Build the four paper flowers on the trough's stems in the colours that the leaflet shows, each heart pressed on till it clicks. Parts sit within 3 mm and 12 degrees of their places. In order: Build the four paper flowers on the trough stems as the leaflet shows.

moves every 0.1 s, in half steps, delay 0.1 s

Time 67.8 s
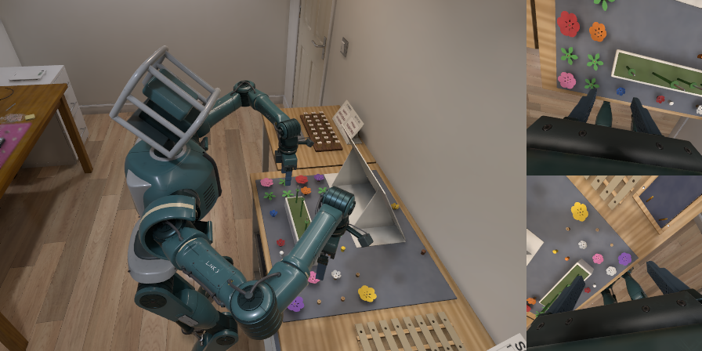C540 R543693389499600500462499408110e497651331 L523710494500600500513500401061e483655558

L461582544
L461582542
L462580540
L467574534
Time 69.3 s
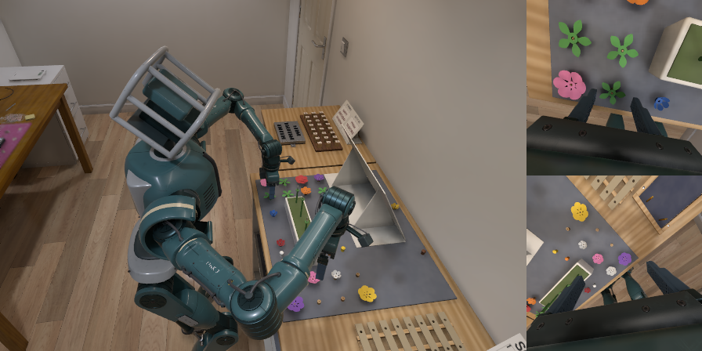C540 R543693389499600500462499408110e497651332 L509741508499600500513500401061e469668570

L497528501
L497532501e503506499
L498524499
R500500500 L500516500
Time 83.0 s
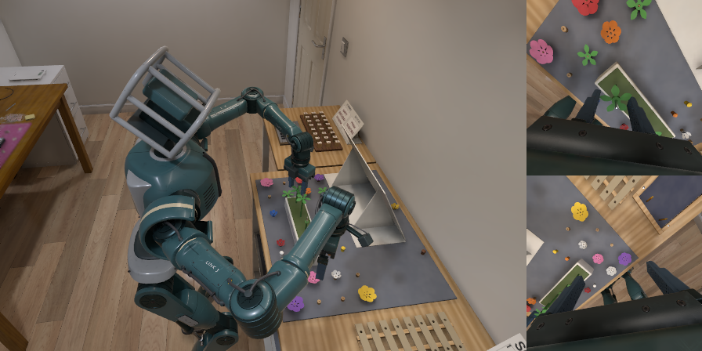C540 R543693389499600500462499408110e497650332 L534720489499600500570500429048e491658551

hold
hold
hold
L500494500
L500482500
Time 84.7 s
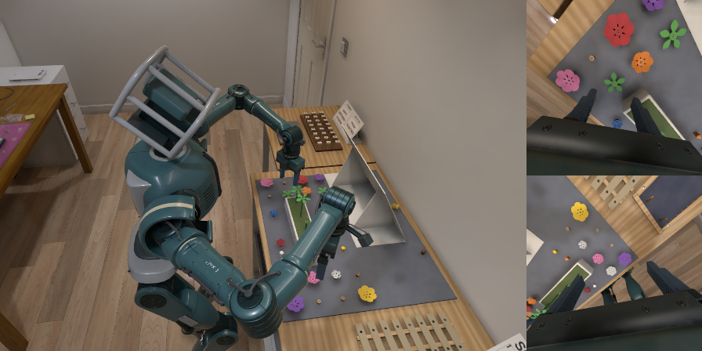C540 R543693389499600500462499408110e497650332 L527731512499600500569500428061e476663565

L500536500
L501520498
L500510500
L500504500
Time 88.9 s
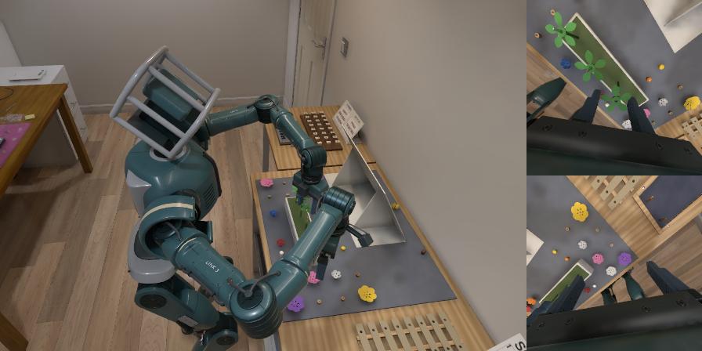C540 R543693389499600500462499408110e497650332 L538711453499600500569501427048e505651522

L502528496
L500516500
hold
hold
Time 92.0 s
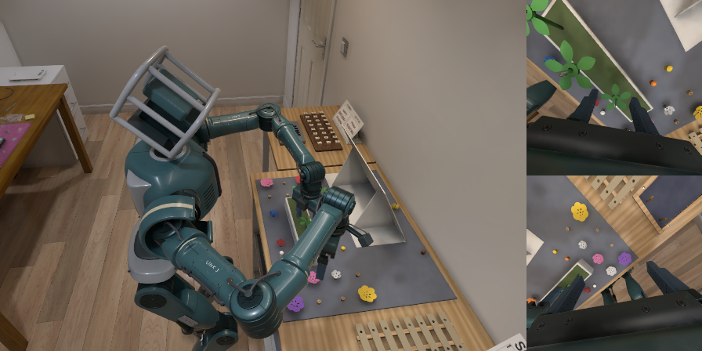C540 R543693389499600500462499408110e497650332 L539722452500600500570500429056e506658520

L512410527500508500505
L522420549500514500500
L531448573500520500500
L539482590500526500500
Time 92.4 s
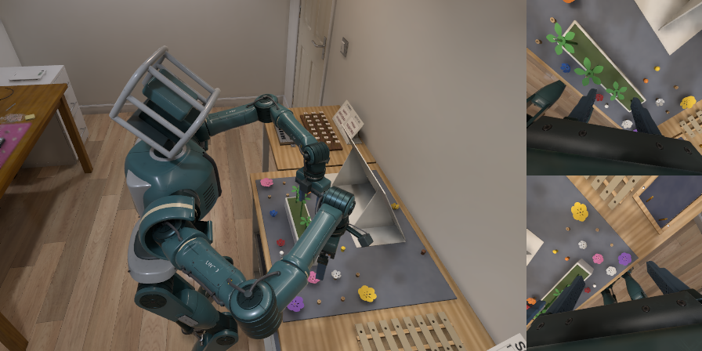C540 R543693389499600500462499408110e497650332 L541706458500600500566500425061e504650524

L544514598500528500500
L542536598500528500500
L541548595500528500500
L539556590502526501500
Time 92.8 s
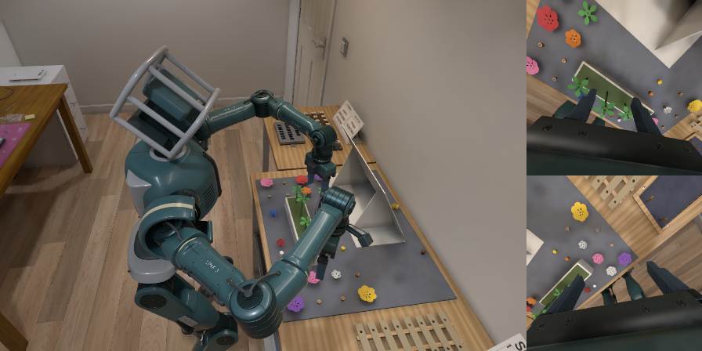C540 R543693389499600500462499408110e497650332 L550706477500600499551499414061e500653535

L538562587502524501500e487528529
L537566584500524500500
L535568584500524500500
L534570581501524498500
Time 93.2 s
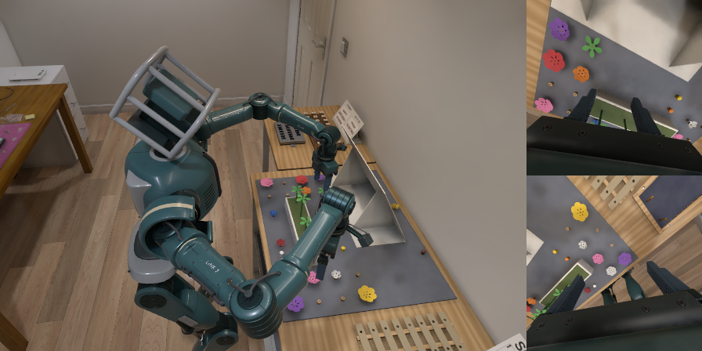C540 R543693389499600500462499408110e497650332 L558719495499600499534499406061e498659541

L534570576501522498500
L530570570501522498500
L524562555500516500500
L514546533500510500500
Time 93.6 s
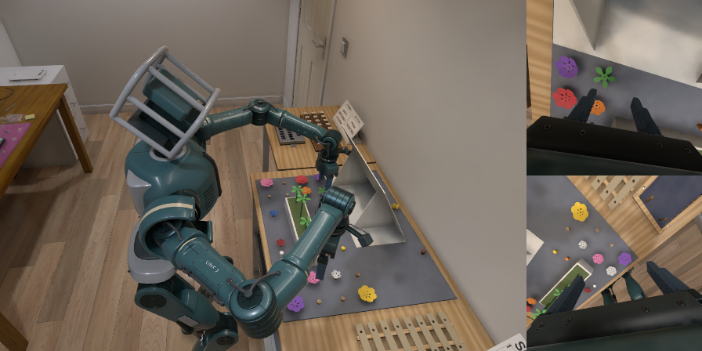C540 R543693389499600500462499408110e497650332 L565734511499600499518499402061e497668543

L507528514
L502516505
L500508500
L500504500
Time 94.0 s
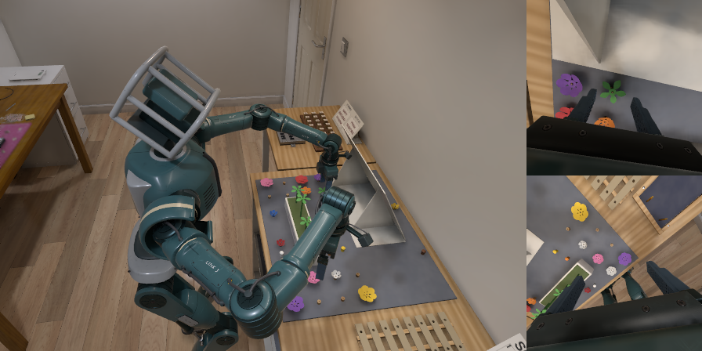C540 R543693389499600500462499408110e497650332 L567741516499600499514499401061e497671542

hold
hold
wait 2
L500514500
L500528500
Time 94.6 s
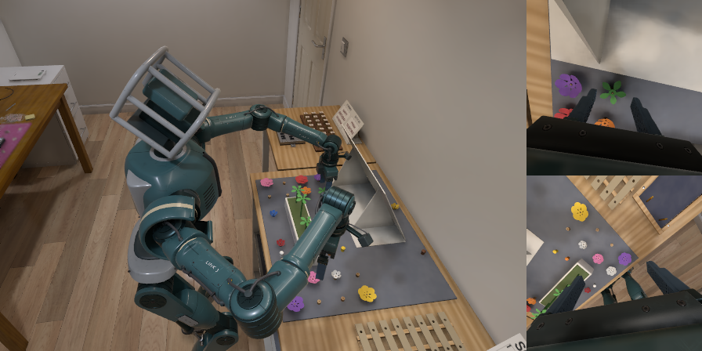C540 R543693389499600500462499408110e497650332 L567742516499600499514499401061e497672542

L500532500
L500526500
L500516500
L500508500
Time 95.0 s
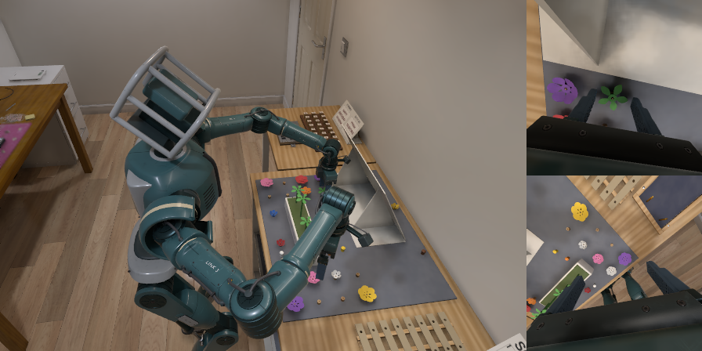C540 R543693389499600500462499408110e497650332 L567747516499600499514499401061e498675541

hold
hold
L501500498501500498484
hold
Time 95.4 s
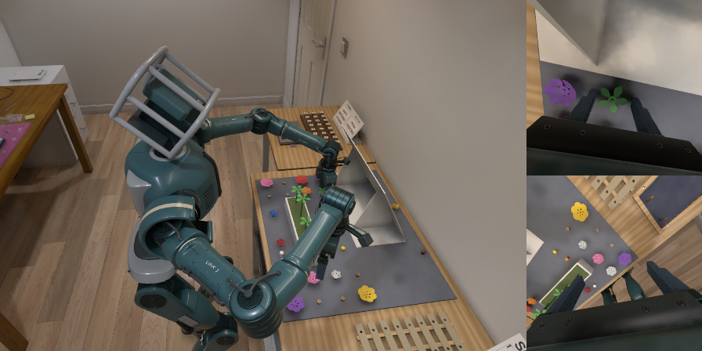C540 R543693389499600500462499408110e497650332 L567748516499600499514499401061e498675541

L500500500
hold
hold
hold
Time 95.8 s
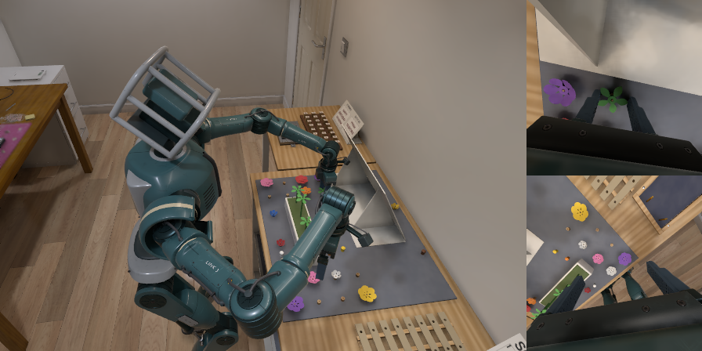C540 R543693389499600500462499408110e497650332 L567748516500600499514499401048e498675541

R513508501500500500460 L500484500
R529522504500500500460 L499464497
R549544509500500500460 L498436490
R566564510500500500465 L494416480
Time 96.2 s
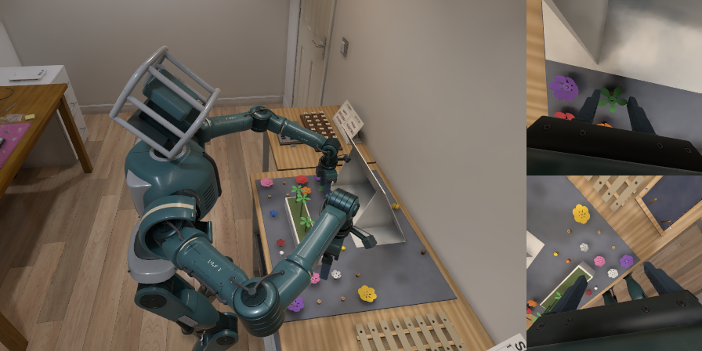C540 R547696390499600500462499408096e498650333 L567743515500600499514499401048e497673542

R574576511 L489406460
R577582510 L484410442
R578582511499500497500 L480422427
R578582511 L476434417e512462477
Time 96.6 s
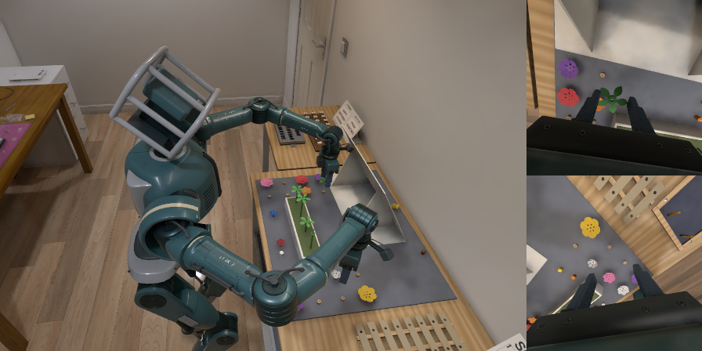C540 R562712392498600499462499408065e506655340 L564724506501600500514500401048e497664543

R576584512 L474446407e513464471
R574584511 L472454402
R570582510 L471462399
R561576510 L472468397
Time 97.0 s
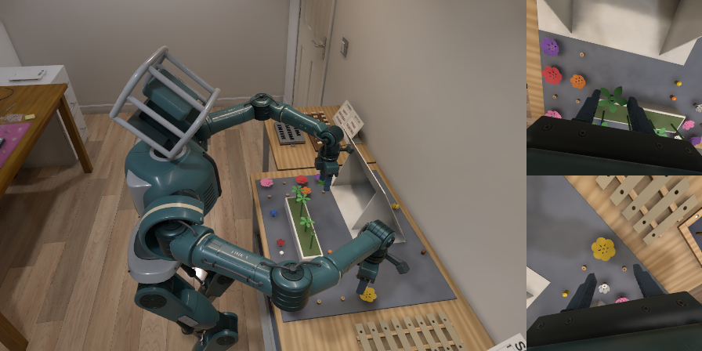C540 R577730394498600499462498407065e515663352 L558713487500600500514500401048e500657537

R539560506 L470476397499500502500
R518542504 L471480395
R504522500 L471482395
L470488392
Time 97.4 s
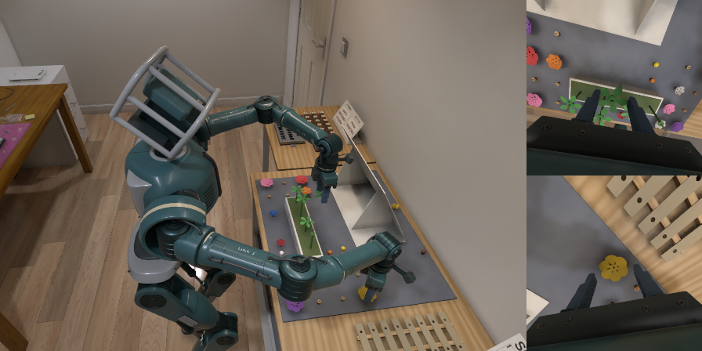C540 R584741395499600499462499407065e519670361 L552708465500600500514500401048e504654526

L469494394
L471496395
L473500400
L475506410
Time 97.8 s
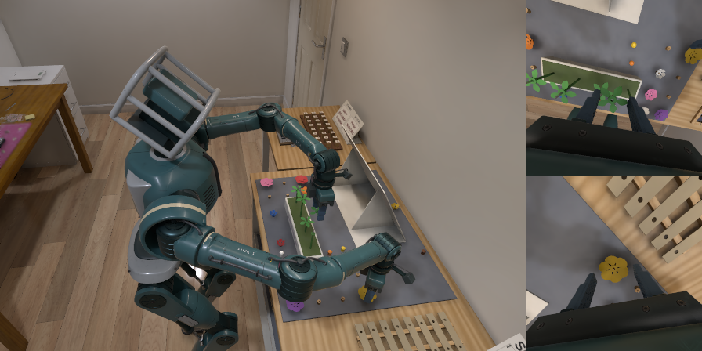C540 R584741395499600499462499407065e519671361 L545707443499600500514500401048e507653510

L481514439
L492518470
L498518490
L499512497
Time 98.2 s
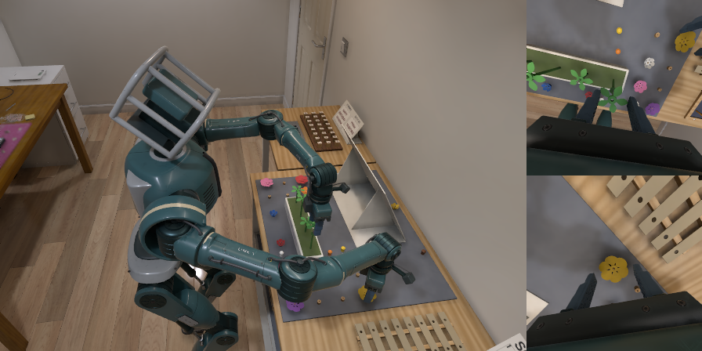C540 R584741395499600499462499407065e519671361 L542710432499600500514500401048e508654500

L500506500
hold
hold
hold
hold
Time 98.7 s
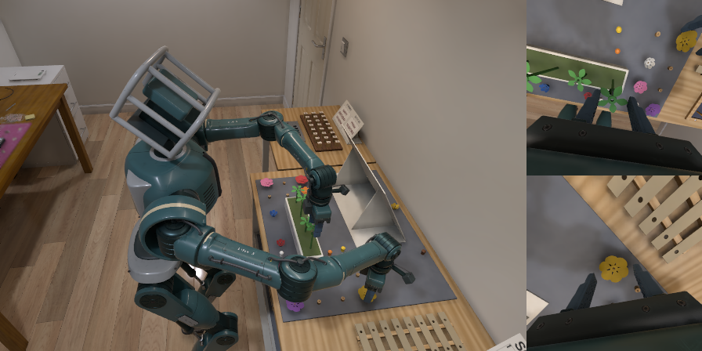C540 R584741395499600499462499407065e519671361 L542711432499600500514500401048e508655500

L500504500500498500500
L500508500500496500500
L500510500500496500500
L500510500
L500512500
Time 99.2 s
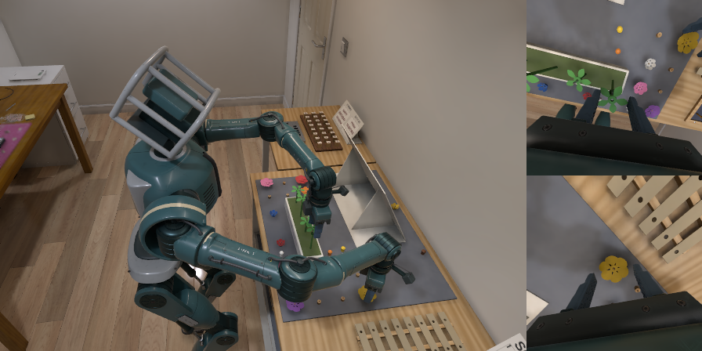C540 R584741395499600499462499407065e519671361 L542712432500600500516500401048e508656500

L500512500
L500512500
L500512500
L500512500
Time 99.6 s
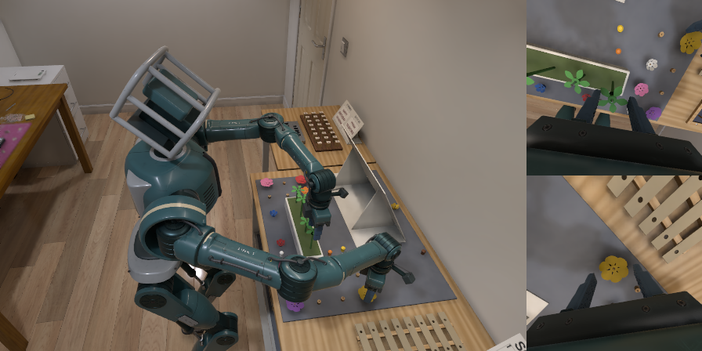C540 R584741395499600499462499407065e519671361 L542715432499600500516500401048e508657500

L500510500
L500510500
L500510500
L500508500
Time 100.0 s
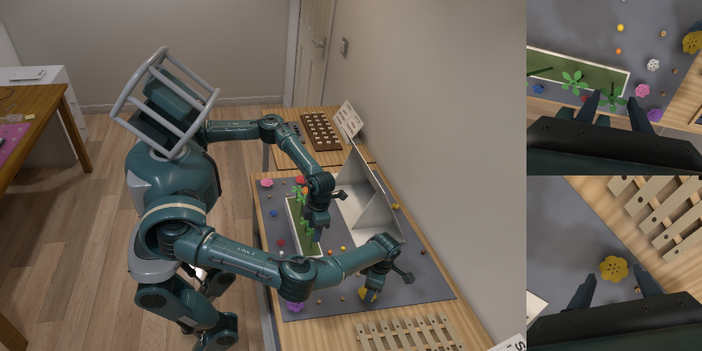C540 R584741395499600499462499407065e519671361 L542717432500600500516500401048e508658500

hold
L500502500
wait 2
R499512502 L500500500500500500508
R499522502
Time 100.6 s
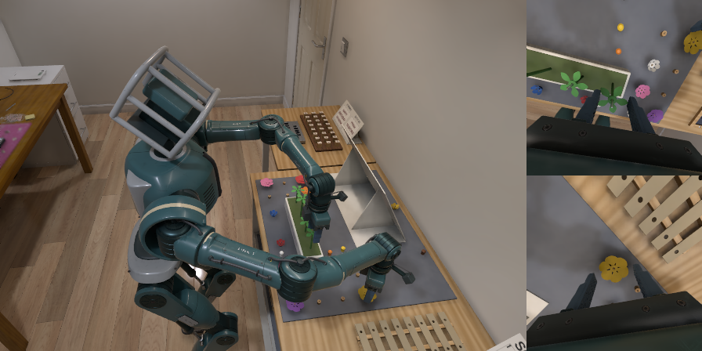C540 R584741395499600499462499407065e519671361 L542718432500600500516500401048e508659500

R499526502
R500520500
R500514500
hold
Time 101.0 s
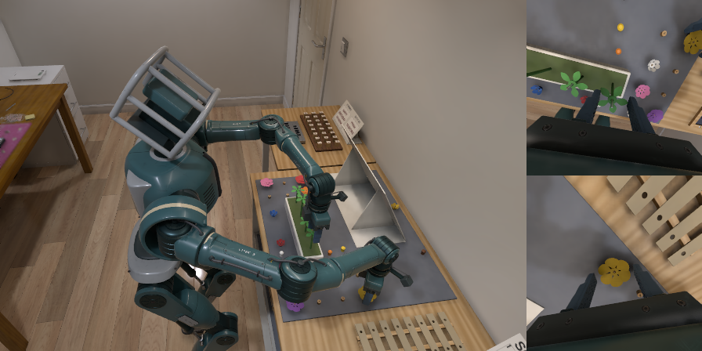C540 R584746396499600499462499407065e519673362 L542718432500600500516500401048e508659500

hold
R500500500500500500485
hold
hold
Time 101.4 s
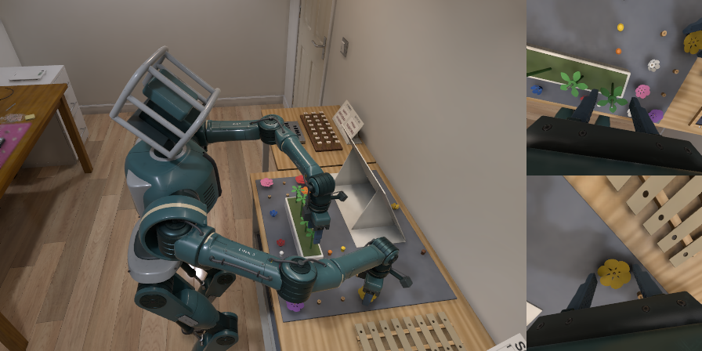C540 R584747396499600499462499407059e519673362 L542718432500600500516500401056e508659500

hold
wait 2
R500486500 L500484500
R498470504 L498466504500498500500
R490444517500496500500e498466490 L490450526500496500500e496464529
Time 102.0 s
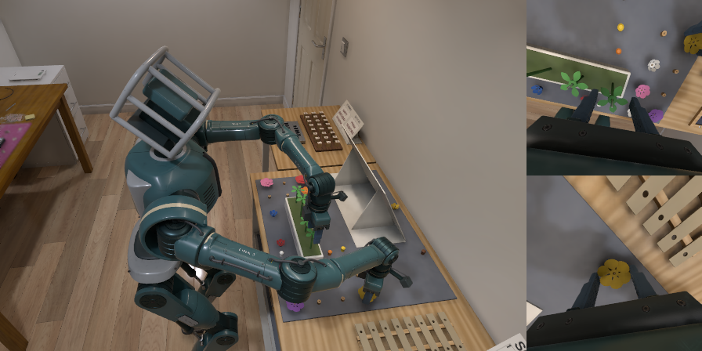C540 R584747396499600499462499407053e519673362 L542718432499600500516500401056e508658500

R479428532500492500500e497456488 L481446553500492500510
R466426551500490500500 L470454581500488500500
R458434564500488500500 L461468597500486500500
R454440574500486500500 L460484605500484500500
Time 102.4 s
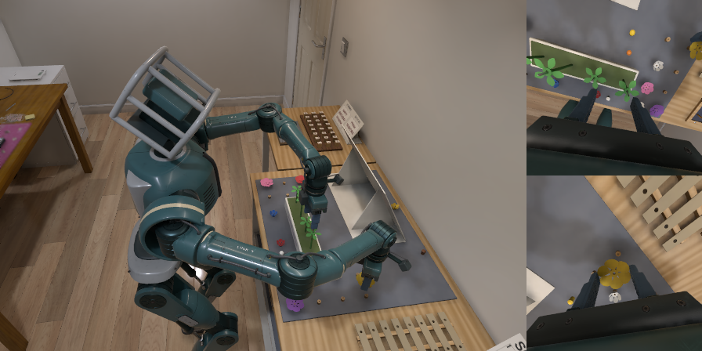C540 R580733402500600499466499406053e519665360 L538707442500600500521500402065e507651511

R452446577500484500500 L459494606499484502500
R451454581501484503500 L459500606501484503500
R450456583501484503500 L458506608502484501500
R448460582500484500500 L459512606502484501500
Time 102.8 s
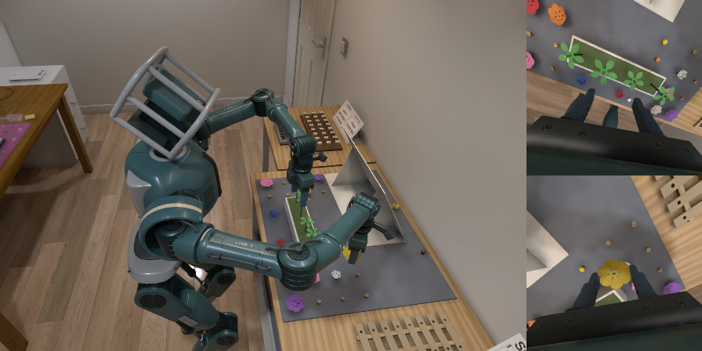C540 R571722416500600499475499403053e520659363 L531705461500600499531499405066e500650534

R445462583500482500500 L459516606499484502500e436504594
R446466585500482500500 L459522606499484502500e429508589
R446466585500482500500 L460526605502484501500
R446468585499484502500 L460530605502486501500
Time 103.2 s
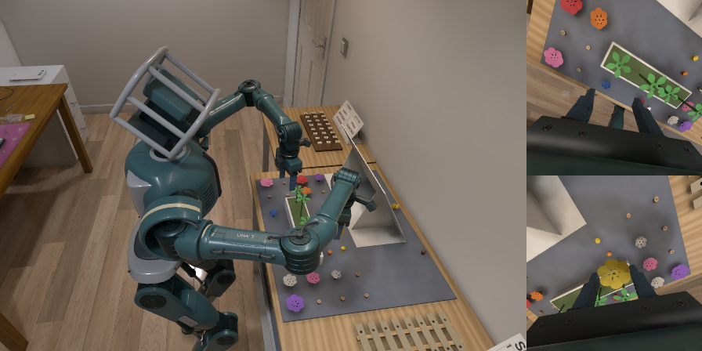C540 R559713435500600499489499401053e521655371 L522708486500600499543499410066e487651554

R446472585501484503500e504476559 L461534601502486501500
R446474585502482501500e503476563 L462542599499484502500
R446476585500482500500e501484566 L463550597499486502500
R448478582500484500500 L465558592502486501500
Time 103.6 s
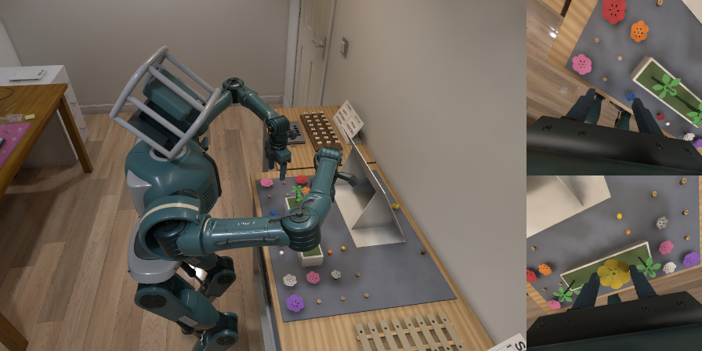C540 R548707453499600499501499400053e523650383 L514715508500600499552500415066e469657569

R451482575500486500500 L468568582502488501500
R464492556502488501500 L475580565500490500500
R480502535502492501500 L482586549500492500500
R493508515 L490572528
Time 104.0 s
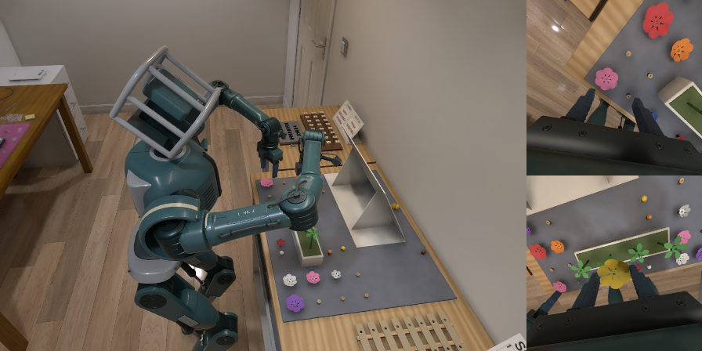C540 R539703468500600499511499401053e522649396 L508727523499600499559500419066e453664576

R498508504 L498548510
R498506499 L499524502
hold
R500502500
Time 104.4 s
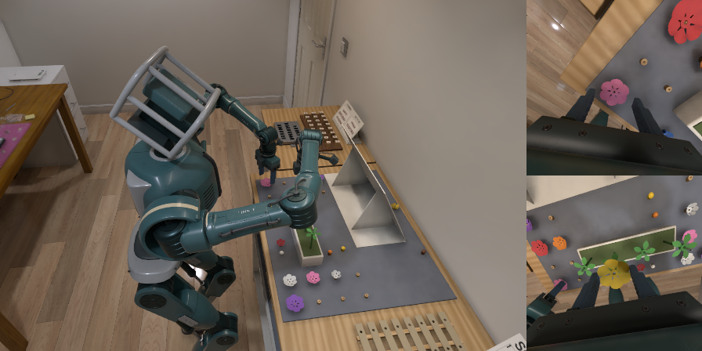C540 R537705471499600500513500401053e522650397 L506740528499600499561500421066e451667577

hold
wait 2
R500502500
R500506500
R500510500
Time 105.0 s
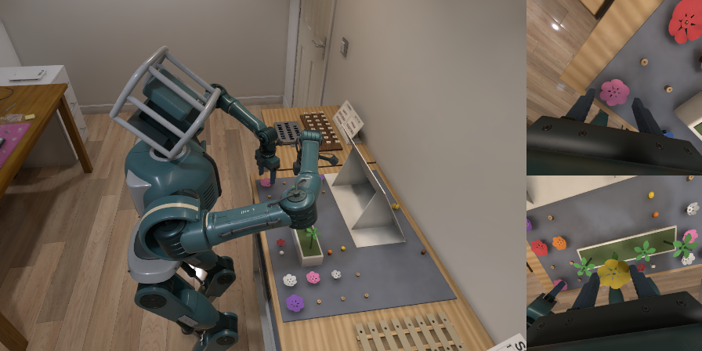C540 R537705471499600500513500401053e522650397 L506740528500600499561500421066e451667577

R501512498
R501512498
R500510500
R500510500
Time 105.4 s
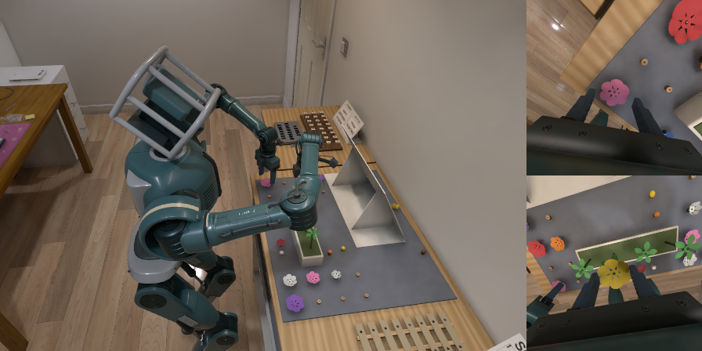C540 R537708470499600500513500401053e522651397 L506740528500600499561500421066e451667577

R500510500
R502512501
R500512500
R500510500
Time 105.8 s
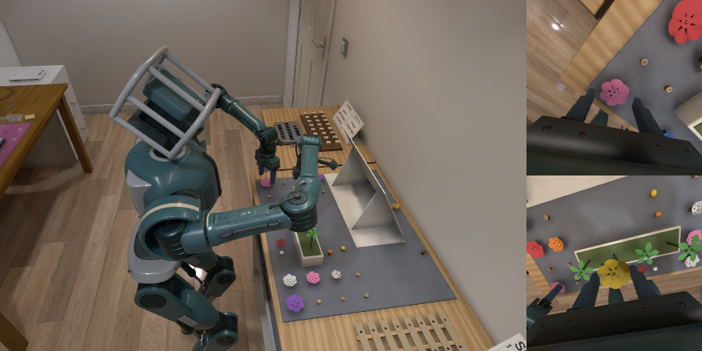C540 R537710471499600500513500401053e523652397 L506740528500600499561500421066e451667577

R500510500
R500508500
hold
hold
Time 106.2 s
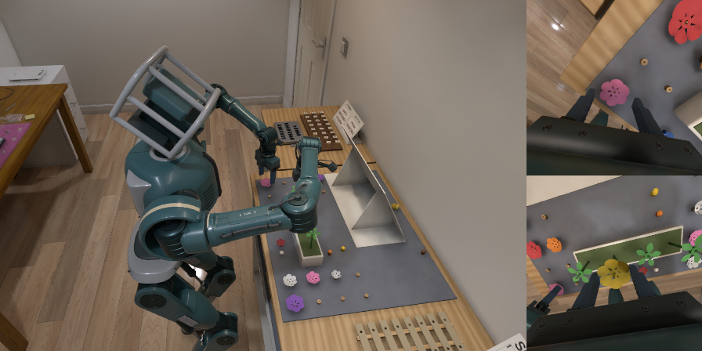C540 R537712471499600500513500401053e523653397 L506740528499600499561500421066e451667577

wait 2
R500500500500500500508 L500512500
L501524498
L501528498
L500522500
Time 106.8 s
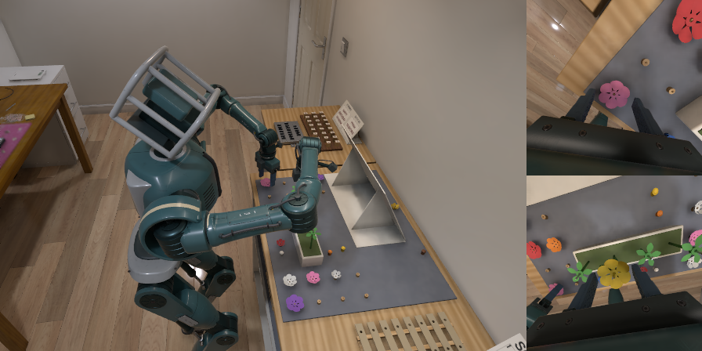C540 R537712471499600500513500401061e523653397 L506743528499600499561500421066e451668577

L499514502
L500506500
L500502500
hold
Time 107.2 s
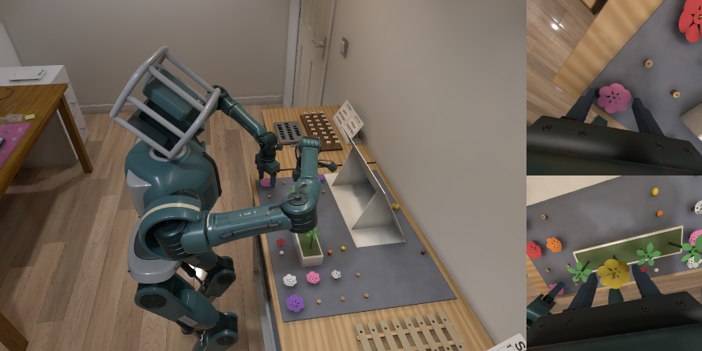C540 R537712471499600500513500401061e523653397 L506746528500600499561500421066e452669577

L500500500500500500483
hold
L500500500
hold
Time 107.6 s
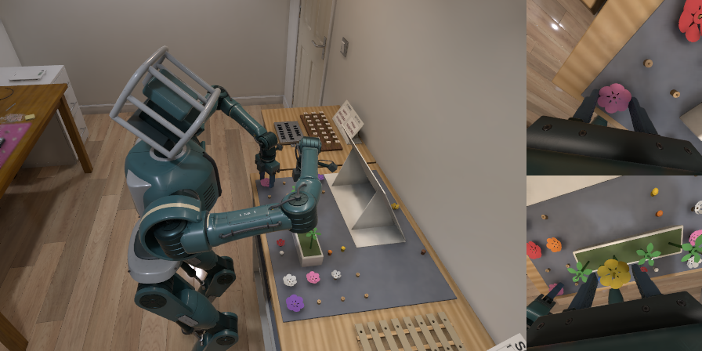C540 R537712471499600500513500401061e523653397 L506746528500600499561500421053e452669577

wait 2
R500486500 L500484500
R499470497500502500500 L501464498
R497456481500504500500e501488498 L505434489500502500500e500476500
R495456458498508499505e496472459 L508414477502504501500e512468497
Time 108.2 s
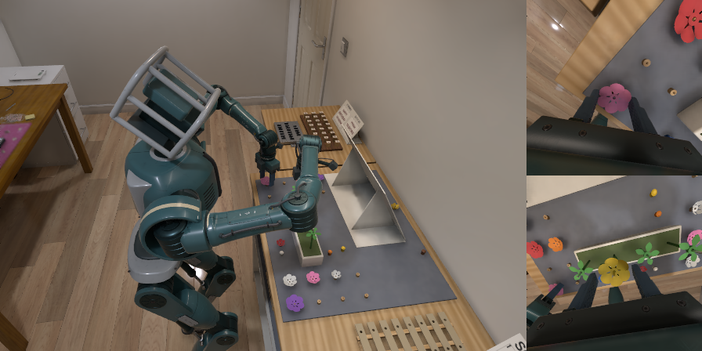C540 R537710471499600500513500401061e523652397 L506744528500600499561500421052e451668577

R492470426500514500500e497472429 L516404459502506501500
R488488405500518500500 L521408444500508500500
R488508396500518500500 L527420429500512500500
R488518396500518500500 L532432418500514500500
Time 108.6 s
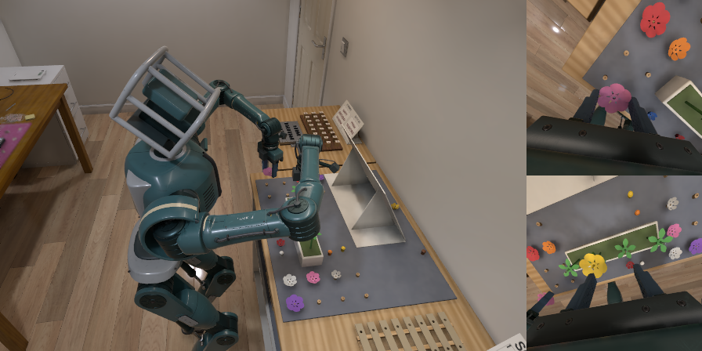C540 R536702460500600500506500400066e522648383 L508726522500600500559500419052e457661575

R488526396499520502500 L536442411500514500500
R486532395499520502500 L536450404500514500500
R486534399499520502500e466514406 L537458403500516500500e586468436
R488538400500518500500 L539466399498516499500e581470427
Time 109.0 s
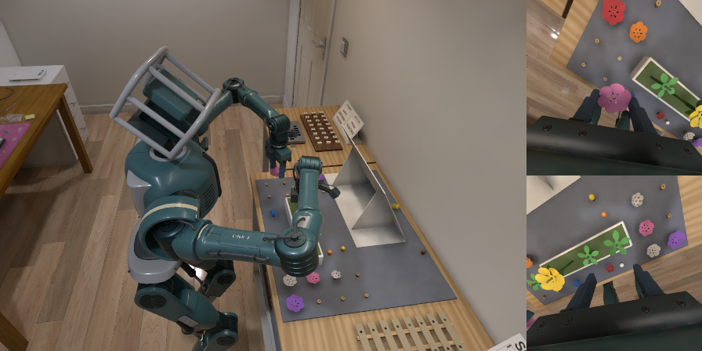C540 R533706438500600500492500400066e518651362 L515712505500600500550500414052e475655565

R487540402498518499500 L539472399498516499500e575474422
R487544402499518502500 L540476397500516500500e571482416
R488548405499518502500 L541480398500516500500e564484410
R487554407499516502500 L540486395498516499500
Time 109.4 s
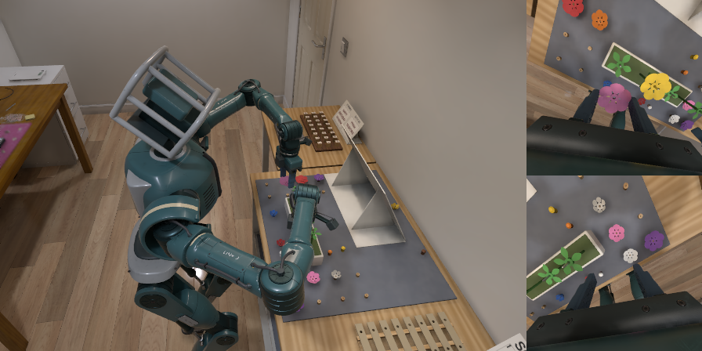C540 R530714417500600500479500402066e508655343 L523705484499600500540500408052e491650549

R487556411498516499500 L540490395498516499500
R489562416498516499500 L540494395498516499500
R491570428500514500500 L540498395499516497500
R491572441500510500500 L542504396499518497500
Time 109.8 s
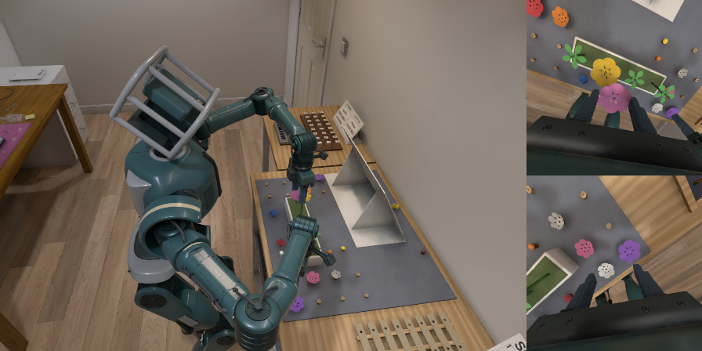C540 R527727396500600500465499406066e496661329 L532702459499600500528500404052e502648528

R494560464500506500500 L541514398500516500500
R499542487 L537520407500514500500
R502522496 L527526435499510497500
L516526465499506497500
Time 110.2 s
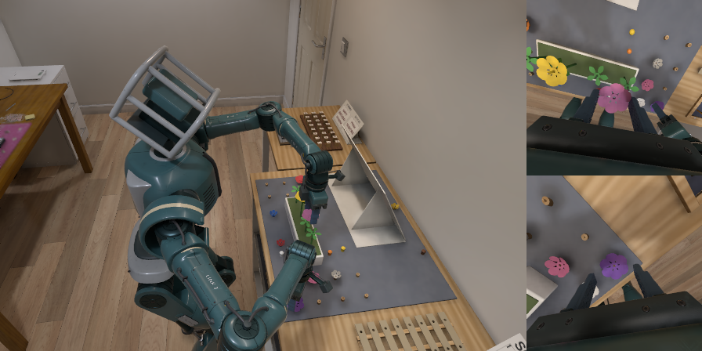C540 R526740388499600500461500408066e490666324 L540704438498600500516501401052e507651505

L508522488
L503514497
hold
hold
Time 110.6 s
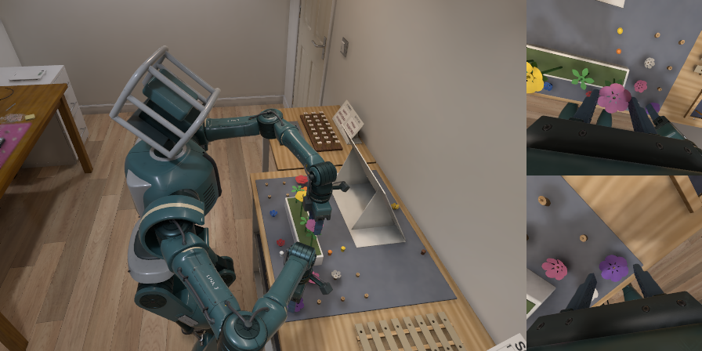C540 R526741387499600500461499408066e490666324 L542709433499600500514500401052e508653500

hold
L500502500
hold
hold
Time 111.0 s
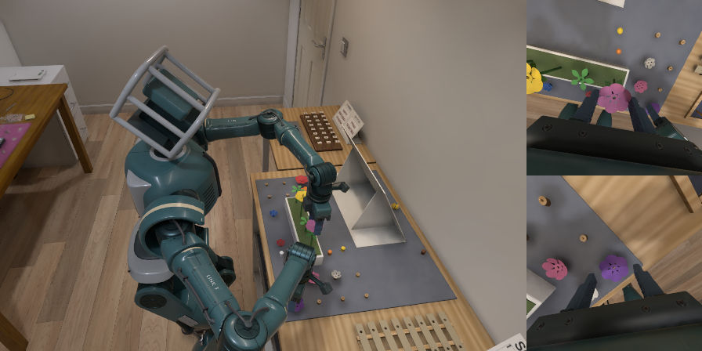C540 R526741387499600500461499408066e490666324 L542709433500600500514500401052e508654500

hold
L500502500
L500506500500502500500
L500512500
L500512500
L500512500
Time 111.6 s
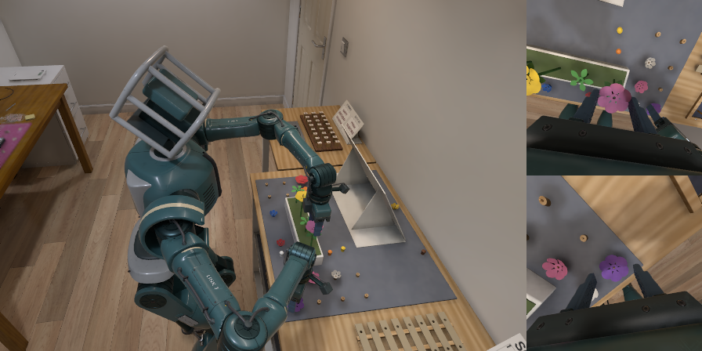C540 R526741387499600500461499408066e490666324 L542710433499600500513500401052e508654500

L500510500
L499510502
L500510500
L500512500
